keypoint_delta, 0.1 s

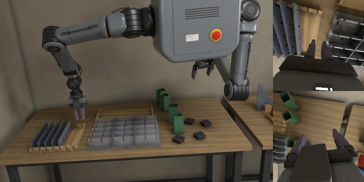R 354 490 1545, -12 90 42, 95 -2 32, 94. L -366 627 1356, 0 100 1, 100 0 -2, 24. Base. Camera 742, -3 34 94, 100 8 0

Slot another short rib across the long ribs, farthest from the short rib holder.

R500500500 L491508500500500499500500499 B500500500
